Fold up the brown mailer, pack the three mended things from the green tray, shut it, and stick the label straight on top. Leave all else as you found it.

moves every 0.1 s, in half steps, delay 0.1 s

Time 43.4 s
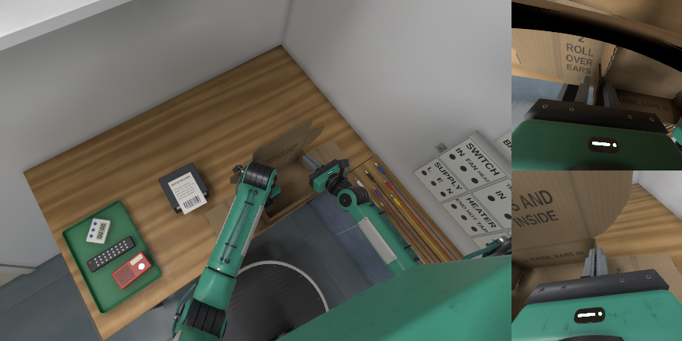C569 R559734349448540575582500557002e627687228 L521738304512598483582500557026e483689226

L485430493521496484500
L462430481524496480500
L439450469524498480494
L423474462524498480500
L418490458526496480484
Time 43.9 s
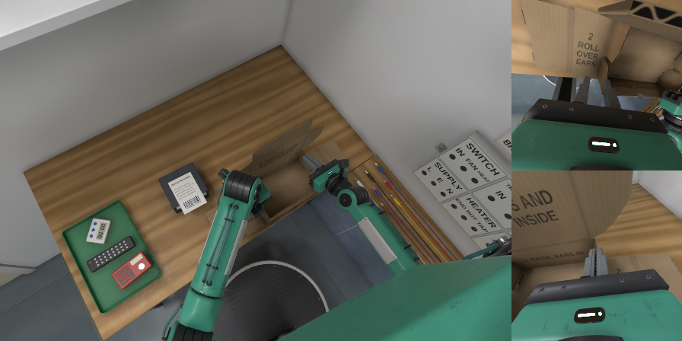C569 R559734349447540575582500557002e628687228 L512724300526596502579477557026e472692208

R498504498498500506500 L416498455526496480500
R500504500495500512500 L416500455524496480474
R502506502491498515500 L416504457524496480500
R504506504491500515500 L420510458524498480500
R502506502495500510500 L435532465524498480500
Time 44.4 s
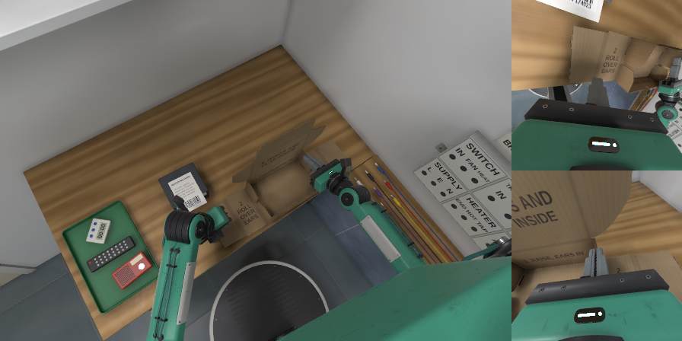C569 R560734350445540573582509557002e633686232 L489725288544586525570450551000e459689179

L454558476522496480500
L477580488515498487500
L494584496
L504556500
L504520500
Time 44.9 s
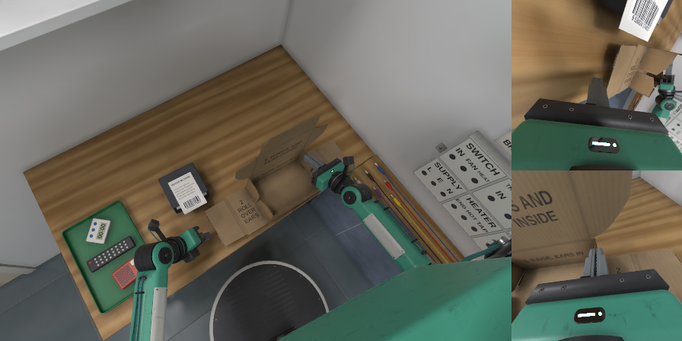C569 R560734350444540573582512557002e634686232 L481742284553576537562435544000e459687172

L502502498
hold
L502498500
L519500512
L538500523
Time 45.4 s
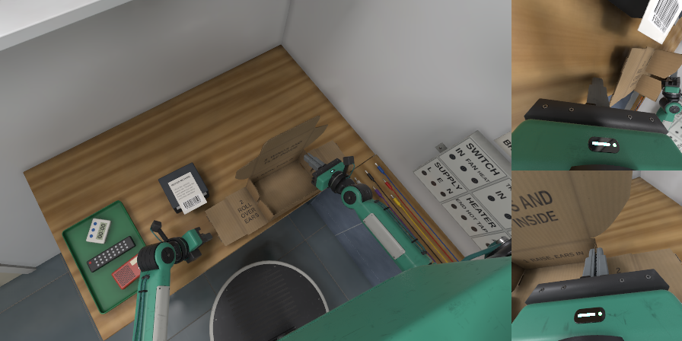C569 R560734350444540573582512557002e634686232 L482743285553577537563436544000e460688173

L534482521500498500500
L517460513500498502500
R494504496504500498500 L521450514
R492504495507500491500 L538452525500500500500
R489504493511500489500 L559466539
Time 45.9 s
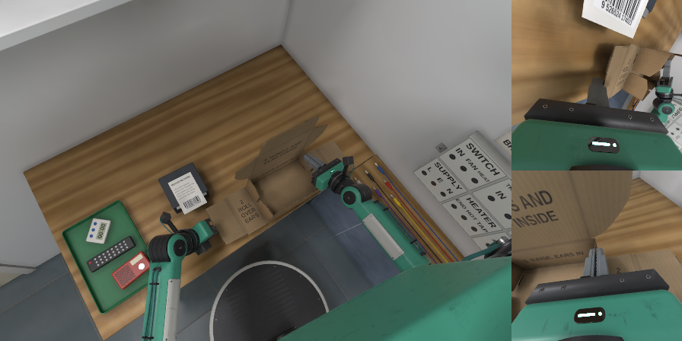C569 R560734350445540573582507557002e631687230 L490734291552577537563436545000e463690177

R492506495511500489500 L570482546500500500540
L564498541500500500540
R487506493502496502500 L551508532502500498540
R494506495 L540498529502500500536
L545480530500500500520
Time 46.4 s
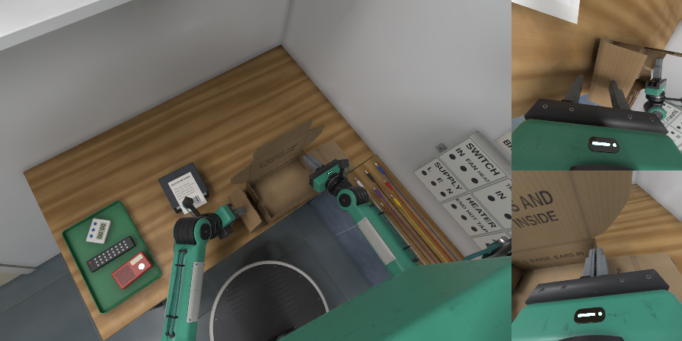C569 R559733350449540576583500556002e626688227 L505733301552577537563436544068e471692187

L551478534
L553486536
L551490534500500502500
L545490532498500504500
L532500525499498514500
